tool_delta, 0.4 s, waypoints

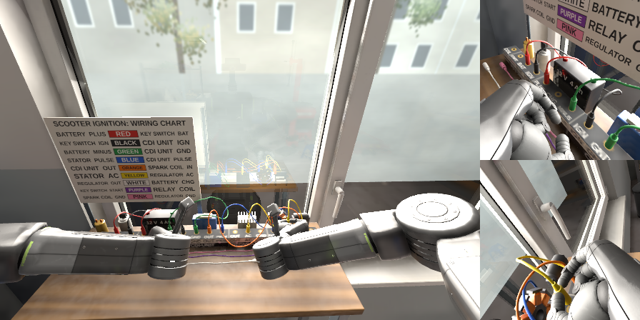R 161 460 490, -7 44 90, 100 -1 9, 1, tips 18 34 106, 19 57 108, 7 44 65, -10 42 58, -22 41 53. L -189 460 416, 20 76 61, 95 1 -32, 6, tips 18 -32 106, 18 -63 108, 6 -44 74, -10 -40 66, -21 -39 59. Base. Camera 547, 0 43 90, 100 0 0

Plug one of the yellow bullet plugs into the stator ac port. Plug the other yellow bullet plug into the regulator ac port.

R493500514500500500499t500503499i501497498m500500500r500500500l501499500 L468411459491478513499t500500500i500500500m500499500r500500500l500500500 B500500500
